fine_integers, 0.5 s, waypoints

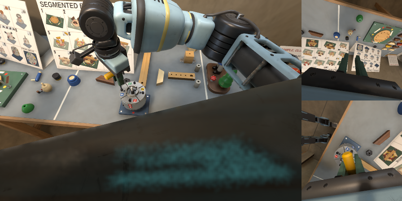R 424 16 175, 0 0 -100, 89 46 0, 18. L 467 380 315, 58 -1 -82, 30 94 19, 21. Base. Head -15 60. Camera 108 -17 542, 48 -13 -87, -26 -97 0
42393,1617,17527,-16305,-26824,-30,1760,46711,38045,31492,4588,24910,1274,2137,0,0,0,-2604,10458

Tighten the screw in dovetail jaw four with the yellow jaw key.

42412,1695,18158,-11974,-29043,28,0,46740,38000,31586,4607,24989,1266,2137,-3,-8,-5,-2602,10458
